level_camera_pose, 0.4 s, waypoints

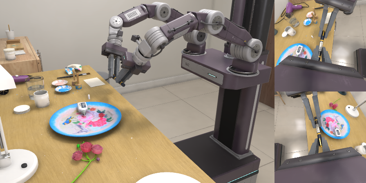R -109 402 1107, -2 74 -67, -82 -39 -41, 15. L -73 396 1041, -53 74 40, 83 37 42, 13. Camera 1261, 0 40 92, 100 1 0
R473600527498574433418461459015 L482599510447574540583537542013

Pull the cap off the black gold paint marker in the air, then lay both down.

R471600530497574433418460459000 L483599507446575539583537542000
